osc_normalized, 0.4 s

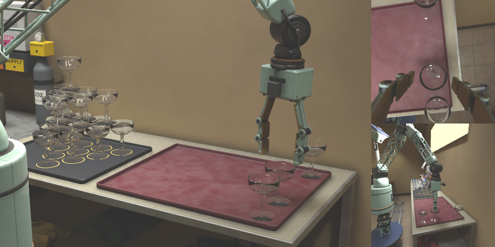R 552 -611 934, 0 2 -100, -36 -93 -2, 106. Base. Camera -1003 -1030 1459, 88 40 -27, 42 -91 1

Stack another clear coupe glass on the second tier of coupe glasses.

[0.000, 0.000, -0.048, -0.003, 0.003, 0.001, -0.21, 0.000, 0.000, 0.000]
